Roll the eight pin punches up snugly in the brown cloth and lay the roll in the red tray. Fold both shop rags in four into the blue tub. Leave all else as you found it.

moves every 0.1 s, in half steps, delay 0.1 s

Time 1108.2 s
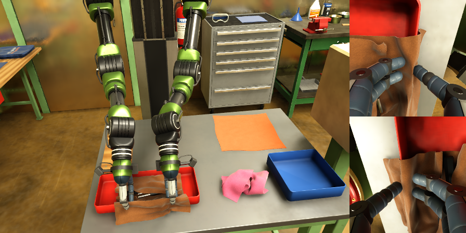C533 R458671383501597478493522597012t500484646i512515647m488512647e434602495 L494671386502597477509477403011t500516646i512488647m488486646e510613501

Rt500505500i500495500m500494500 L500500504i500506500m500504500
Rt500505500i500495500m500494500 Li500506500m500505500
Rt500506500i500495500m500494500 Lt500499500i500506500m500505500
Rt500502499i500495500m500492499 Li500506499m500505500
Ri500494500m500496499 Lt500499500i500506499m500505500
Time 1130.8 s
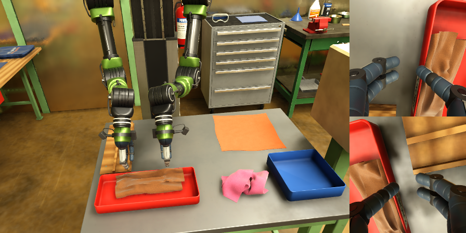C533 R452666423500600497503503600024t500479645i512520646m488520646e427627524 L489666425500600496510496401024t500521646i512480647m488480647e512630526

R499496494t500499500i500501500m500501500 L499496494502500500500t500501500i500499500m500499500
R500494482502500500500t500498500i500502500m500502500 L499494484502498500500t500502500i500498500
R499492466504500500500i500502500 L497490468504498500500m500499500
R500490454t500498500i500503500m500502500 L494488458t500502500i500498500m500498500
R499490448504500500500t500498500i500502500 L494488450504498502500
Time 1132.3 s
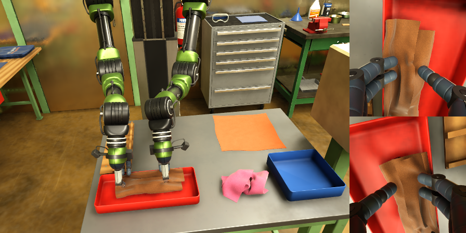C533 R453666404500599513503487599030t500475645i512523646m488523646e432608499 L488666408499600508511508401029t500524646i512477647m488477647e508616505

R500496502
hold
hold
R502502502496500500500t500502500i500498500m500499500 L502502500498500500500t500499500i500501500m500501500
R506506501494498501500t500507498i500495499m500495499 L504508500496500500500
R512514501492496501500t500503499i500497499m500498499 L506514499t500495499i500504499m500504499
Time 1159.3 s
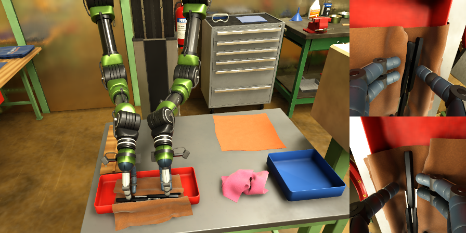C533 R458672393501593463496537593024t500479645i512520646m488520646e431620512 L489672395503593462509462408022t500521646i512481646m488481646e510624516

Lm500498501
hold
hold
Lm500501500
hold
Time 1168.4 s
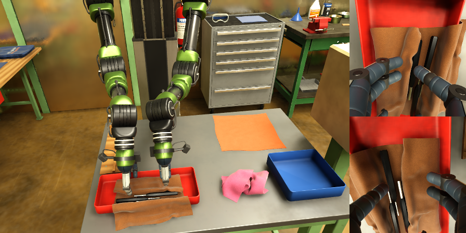C533 R459667399499600504498496600057t500462646i512536647m488536646e435605497 L488665401500600497508497400018t500518645i512483647m488483647e509615504

Rt500499500i500501500m500501500 L503498506t500504500i500496500m500496500
R502496504498500500500t500495500i500506500m500506500 Lt500507501i500493500m500492500
R500498504498500500500t500499500i500501500m500501500 L501498506t500502501i500498500m500498500
Rt500494500i500505500m500505500 Lt500507500i500492500m500493500
R501500506t500499500i500501500m500501500 L501498506t500502500i500498500m500498500
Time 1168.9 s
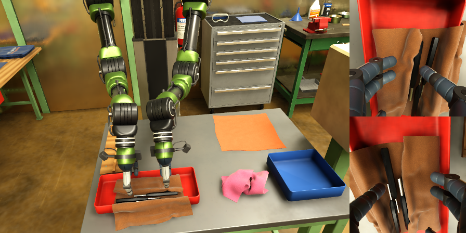C533 R460666399500600502498498600065t500459646i512541647m488541647e435606498 L489665401500600497508497400034t500526646i512476647m488475647e509616504

R501498506t500494500i500506500m500506500 L503498506t500507500i500492500m500492500
R501498508t500499500i500501500m500501500 L503500506502500500500t500502500i500498500m500498500
R501498508t500495500i500505500m500505500 L503500506t500507500i500492500m500492500
R501498508498500500500t500499500i500501500m500501500 L503500508t500502500i500499500m500499500
Rt500495500i500506500m500506500 Lt500507500i500493500m500492500
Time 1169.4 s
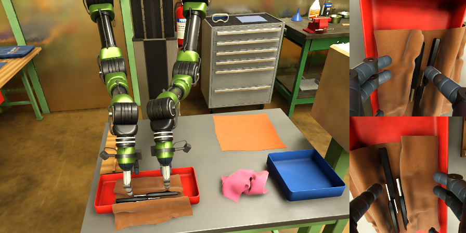C533 R460666400500600502498498600075t500453646i512545647m488545647e434607499 L489665402500600498508498400049t500534646i512467647m488467647e509616505

R501498508t500499500i500501500m500501500 L503498508t500502500i500499500m500499500
R501498508t500495500i500506500m500506500 Lt500508500i500492500m500492500
R501498510t500499500i500501500m500501500 L501498508t500501500i500499500m500499500
R501498508t500495500i500505500m500505500 Lt500507500i500492500m500492500
R501498508t500498500i500501500m500501500 L501498508t500501500i500499500m500499500
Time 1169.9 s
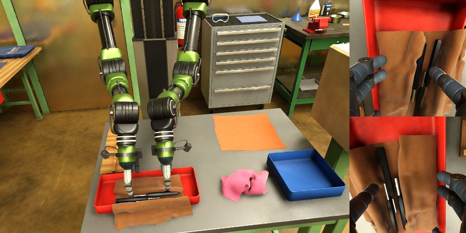C533 R460666401500600501498499600084t500449646i512550647m488550647e434609501 L490665403500600498508498400061t500540646i512462647m488462647e509616505

R501498508t500494500i500505500m500505500 Lt500508499i500492499m500492499
R501498510t500498500i500502500m500502500 L503498506502500500500t500501499i500499499m500499499
R501498510498500500500t500495500i500506500m500506500 L503498506t500508500i500491500m500492500
Rt500498500i500502500m500502500 Lt500501500i500499500m500499500
R501498508t500495500i500505500m500505500 L501500506t500508500i500491500m500492500
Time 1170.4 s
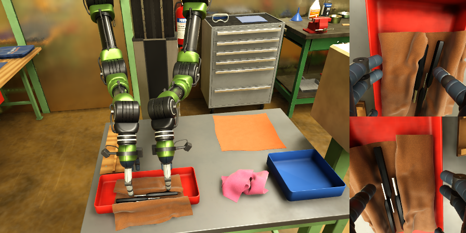C533 R460666402500600501498499600095t500443646i512556647m488556647e434610502 L490665404500600499508499400076t500547646i512454647m488454647e509617506

R499500508t500498500i500502500m500502500 L501500506t500502500i500499500m500499500
R499500508t500496500i500505500m500505500 L501500506t500508500i500492500m500491500
R499498508i500502500m500502500 L501498506t500502500i500499500m500498500
R501498506t500495500i500505500m500505500 L501498506t500507500i500492500m500492500
R501498506t500498499i500502499m500502499 L501498506t500502500i500498500m500498500
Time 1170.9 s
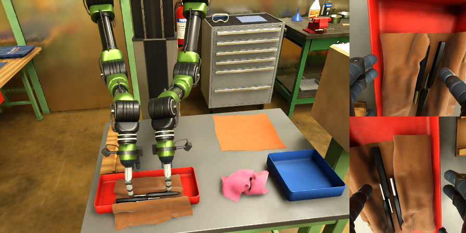C533 R460666403500600501498499600104t500438646i512560647m488560647e434611503 L490665404500600499508499400089t500554646i512448647m488448647e510617506

R501498506t500496499i500504499m500504499 L499500506t500507500i500492500m500493500
R501498506498500500500t500498500i500502500m500502500 L499500508t500503500i500498500m500498500
Rt500496500i500505500m500505500 Lt500507500i500493500m500493500
L501500508t500503500i500498500m500498500
R500500504i500502500m500502500 L501502506t500506500i500493500m500493500
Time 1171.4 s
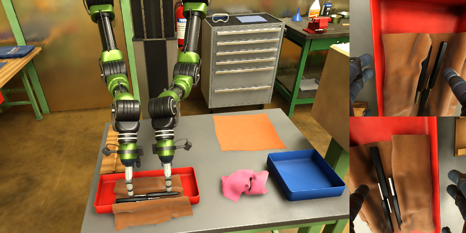C533 R461666404500600500498500600116t500433645i512566647m488566647e434612504 L490666405500600499508499400105t500562646i512440647m488440647e510618507

L501502506t500502499i500497499m500497499
R500504502 L501504506t500506499i500494499m500493499
R500506502 Lt500504500
R500508502 L500504504i500496500
R498510502 L500506502m500499500
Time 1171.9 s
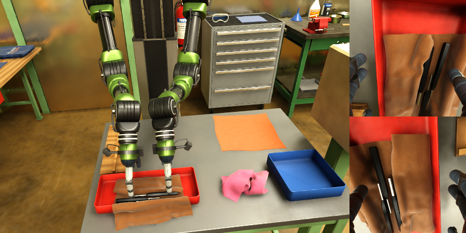C533 R461667404500600500498500600118t500432645i512567647m488567646e434612504 L490667406500600499508499400119t500569645i512433647m488433646e510619508

R498512502 L500510502
R498514502 L500514502
R500514502 L500516502
R500514502 L500516500
R500512502 L500516500
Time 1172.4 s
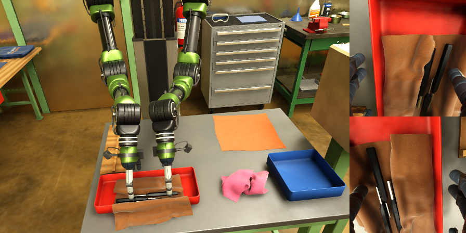C533 R461670403500600500498500600118t500432645i512567647m488567646e434612504 L490669406500600499508499400120t500569646i512432647m488432646e510619508

R500512502 L500516500
R500508502 L500514502
R498506502 L500510502
L500506502
hold
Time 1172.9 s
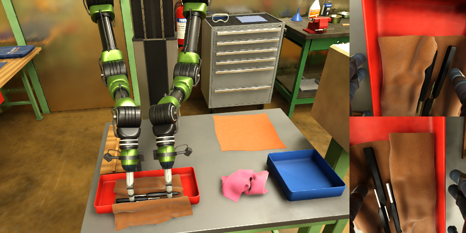C533 R461672403500600500498500600118t500432645i512567647m488567646e434612504 L490672406500600499508499400120t500569646i512432647m488432646e510619508

L498500502
hold
R500498502
hold
R500498502 L500498502
R500500502 L500498502502500500500
R500504502 L500500502
R500506502502500500500 L500502502
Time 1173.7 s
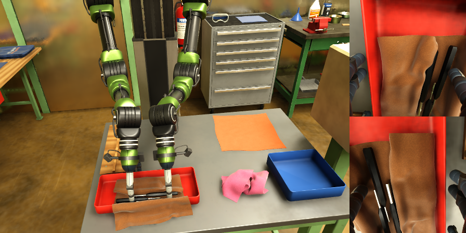C533 R461673403500600500498500600118t500432645i512567647m488567646e434612504 L490673406500600500508500400120t500569646i512432647m488432646e510619508

R500510502 L500504502
R498510502502500500500 L500504502502500502500
R498512504502500500500
R498510504 L500502504
R500508502502500500500
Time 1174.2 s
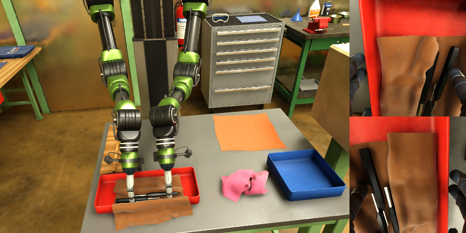C533 R461675403500600501498499600118t500432645i512567647m488567646e434611503 L490674406500600501508501400120t500569646i512432647m488432646e510618507

R500504504
hold
R499500506
R499498506 L500500504
R499498508 L499498508
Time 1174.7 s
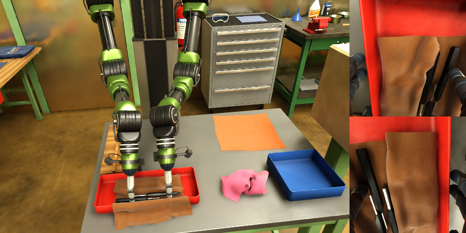C533 R461676404500600502498498600118t500432645i512567647m488567646e434611503 L490674406499600501508501400121t500569645i512432647m488432646e510618507

R499498510 L499498510
R499500510 L499498512
R499498510 L499498512
R499498510 L497498512
R499498510 L497498512
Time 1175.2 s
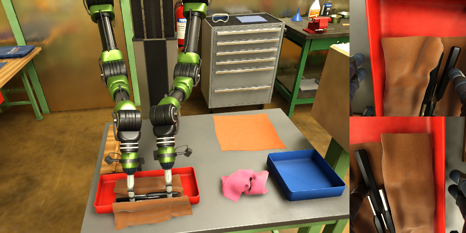C533 R460676405500600502498498600118t500432645i512567647m488567646e434612504 L490674407499600501508501400121t500569645i512432647m488432646e510619509

R499500510 L497498512t500499500
R499500510 L499498512
R499500510 L499500512
R499498508 L499500514
R499498506 L497500514
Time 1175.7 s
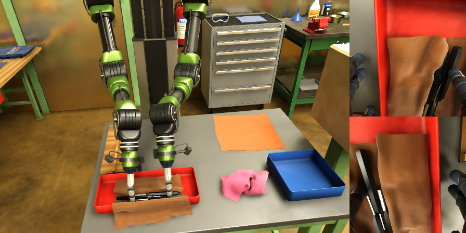C533 R460676407500600502498498600118t500432645i512567647m488567646e434613506 L490674409499600501508501400120t500569645i512432647m488432646e510620510

L497500512
R498498504
L499500506
L501498506
Rt500501501 L500494504498500498500
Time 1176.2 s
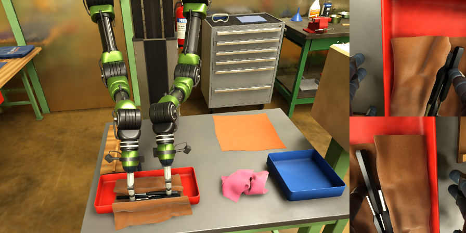C533 R460676407500600502498498600118t500432645i512567647m488567646e434614506 L489674411499600501508501400120t500569645i512432647m488432646e510622512

L500492502
L500492498
L501492494
Rt500500499 L501496488
L502498482
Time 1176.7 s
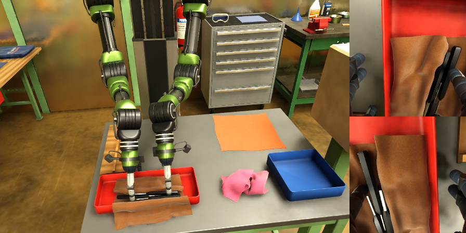C533 R460676407500600502498498600118t500432646i512567647m488567646e433614506 L490673410500600500508500400120t500569645i512432647m488432646e510622512

L502498478
L502498478
L503498484
hold
L502498496
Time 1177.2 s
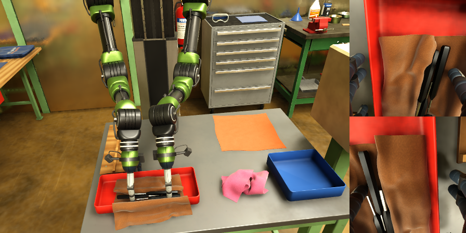C533 R460676407500600502498498600118t500432645i512567647m488567646e433614506 L490673406500600500508500400120t500569645i512432647m488432646e510619508

hold
hold
hold
Rt500501500i500499500m500499500 Li500501500m500501500
R500498500t500504501i500498501m500498501 L500500502
Rt500508502i500495501m500495501 L500502502t500499500i500501500
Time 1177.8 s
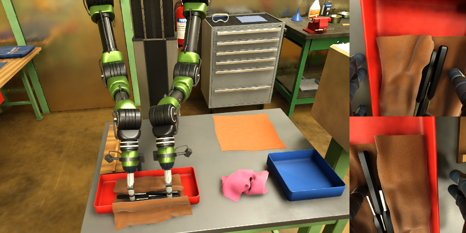C533 R460676407500600502498498600117t500433645i512567647m488567647e433614506 L490673406500600500508500400119t500569645i512432647m488433646e510618508

R500498498t500502500i500499500m500499500 L500506502502500502500i500501500m500501500
R500498496t500504501i500498501m500497501 L500508502i500499500
R499498494t500507501i500495501m500494501 L500510502504500502500t500499500i500501500m500501500
R499498494 L500510500i500499500
R500500496t500500499i500501499m500500499 L500508500504500500500t500496501i500503501m500503501
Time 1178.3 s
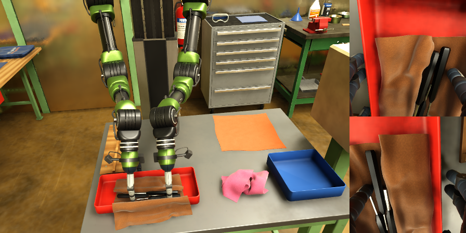C533 R460676406500600502498498600103t500441647i512561648m488561648e434613505 L490675406499600502508502400117t500567645i512433647m488434646e510618507

R500500498t500495499i500500499m500500499 L500506500t500499500i500502500m500501500
Ri500499499m500500499 Lt500496501i500503501m500504501
Lt500501500i500501500m500499500
Rt500504500i500501500 Lm500499500
Rt500502500i500499500m500499500 Lt500501499i500501499m500500499
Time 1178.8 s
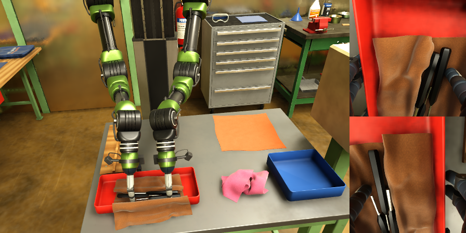C533 R460676405500600502498498600104t500438646i512560647m488559647e434612504 L490676405500600503508503400112t500565646i512436647m488436647e510617506

Lt500497500i500501500m500502500
Rt500504500i500494500m500495500 Lt500499500i500500499m500501500
Rt500500499i500501500m500500499 Lm500499500
Rt500505500i500498500m500497500 Lt500501500m500499500
Rt500499500i500501500m500502500
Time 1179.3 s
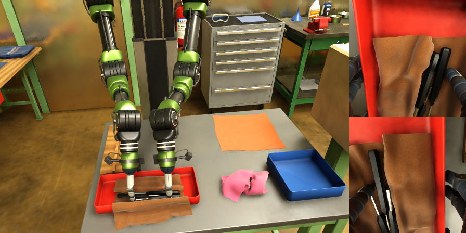C533 R460676405500600502498498600098t500442646i512558647m488557647e434612504 L490676405500600503508503400111t500565646i512436646m488436647e510617506

Rt500499500i500499499m500501500 L498498504i500501500
Rt500499500m500501500 Lt500496501i500504501m500503501
Rt500501500i500499500m500499500 Lt500498500i500502500m500502500
R498498504t500504500i500499500m500497500 L499498506t500497500i500503500m500502500
Rt500502500i500498500 Lt500494501i500505501m500504501
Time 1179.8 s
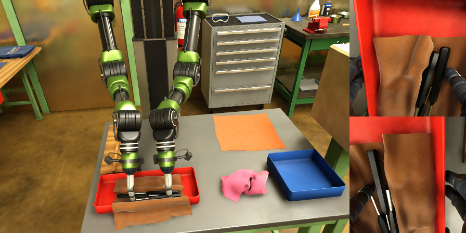C533 R460676405500600502498498600097t500442646i512557647m488557647e434612504 L490676405500600503508503400108t500563646i512439647m488438647e510617506

Rt500503500i500497500 L499498506t500490502i500507502m500506502
R499498506t500507501i500493501m500494501 L499498506t500494501i500504501m500504501
Rt500511501i500491501m500492501 L499498506t500495501i500505501m500504501
R499498506t500507500i500494500m500495500 L499498506502500500500t500497500i500505500m500503500
Rt500497499i500503499m500502499 Lt500495500i500506500m500505500
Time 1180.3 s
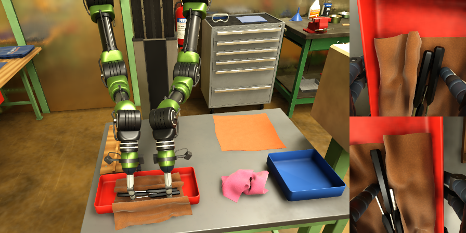C533 R460676406500600502498498600081t500451646i512549647m488550647e434613505 L490676406500600503508503400095t500556647i512444648m488443648e510617507

R498498504t500493499 L500498504t500494500i500506500
L500498504t500506498i500496499m500496498
Rt500499500i500501500m500501500 Lt500507498i500496499m500496498
Ri500499500m500499500 Li500496499
Ri500499500m500499500 Lt500502500i500499500m500499500
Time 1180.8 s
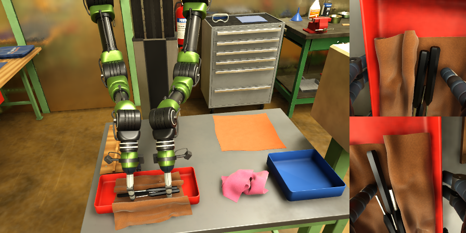C533 R460676406500600502498498600089t500446646i512553646m488553646e434613505 L490676407500600504508504400099t500558645i512443647m488442647e510617507

Rt500501500
Lt500499500m500501500
hold
hold
hold
hold
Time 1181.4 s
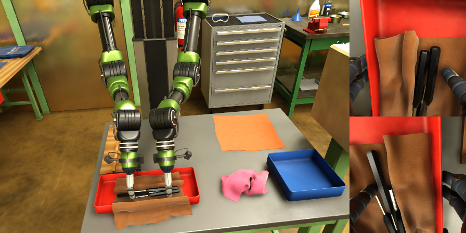C533 R460676406500600502498498600088t500447646i512552646m488552646e434613505 L490676407500600504508504400099t500558645i512442647m488443647e510617507

R498492502 L500492502498500500500
R500484502 L500486502i500501500
R500472502 L500474502496500500500
R500464502498500500500 L500466502496500500500
R500456502 L500460500
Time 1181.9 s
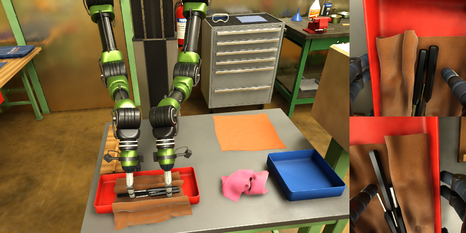C533 R460674406500600502498498600088t500447646i512552646m488552646e434613505 L490674407500600503508503400098t500558645i512443647m488443647e510618507

R500456502496500500500i500499500m500499500 L500458500496500498500t500499500
R500460500t500501500 L500464500496500498500
R500470500t500503500i500497500m500497500 L500470502t500497500i500503500m500503500
R498480498t500504500i500497500m500497500 L500482502t500496500i500502500
Rt500503500i500496500m500496500 Li500502500m500503500
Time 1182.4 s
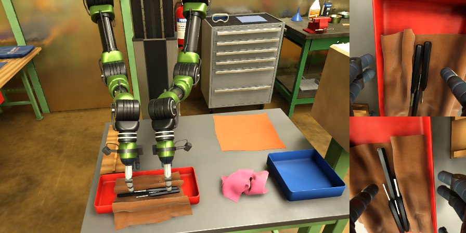C533 R460667405499600500498500600084t500449646i512550646m488550646e433614506 L490667406500600500508500400095t500556645i512444647m488444647e510618508

R494494499t500502500 L502496502m500501500
R492498499t500506500i500494500m500494500 L504498502t500494500i500504500m500504500
R490498499t500501500i500499500m500499500 L508498503t500496500i500505500m500505500
R488498499502502500500t500505500i500496500m500496500 L510498503t500494500m500505500
R486498499t500503500 L510498505i500505500m500505500
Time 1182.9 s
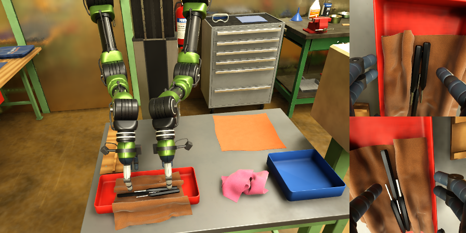C533 R459666405499600500498500600075t500453646i512545646m488545646e433613505 L491666406500600500508500400084t500550645i512449647m488449647e510619508

R484498499t500504500i500497500m500497500 L512498503502500500500t500495500i500505500m500505500
R482500498t500503500i500497500m500497500 L512498503i500505500m500505500
R480500498t500503500 L514498503t500495500i500505500m500505500
R478500498t500507499i500494500m500494500 L514498505i500505500m500505500
R478498498502502500500t500505500 L514500505t500495500i500505500m500505500
